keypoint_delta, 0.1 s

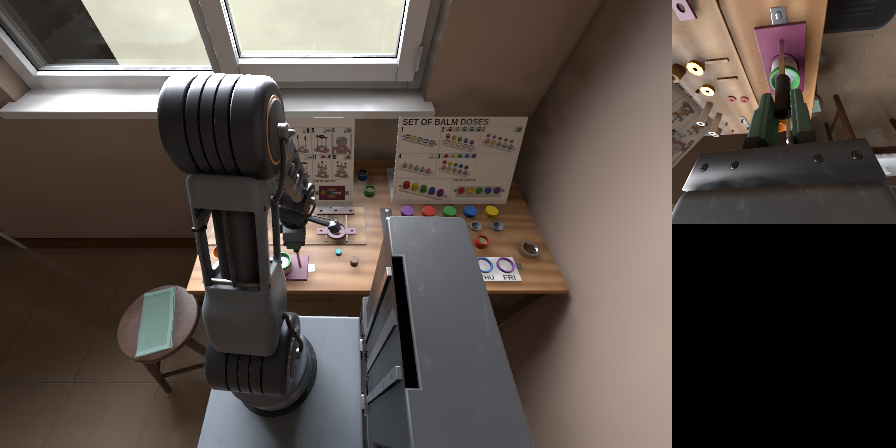R -114 651 412, -13 99 -1, 9 0 -100, 17. Base. Head -89 54. Camera 1546, 0 81 58, 100 0 0

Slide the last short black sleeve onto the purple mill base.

R520519502462492492462492501 B500500500
